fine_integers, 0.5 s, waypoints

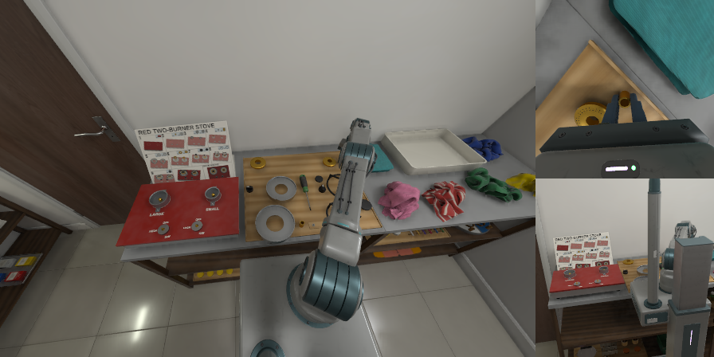R 685 -355 33, 0 1 -100, -61 -79 -1, 19. Base. Camera 0 143 760, 63 -6 -78, -9 -100 0
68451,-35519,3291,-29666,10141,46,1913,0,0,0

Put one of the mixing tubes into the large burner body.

66943,-29219,8230,-29997,9101,1,36,2,0,-2
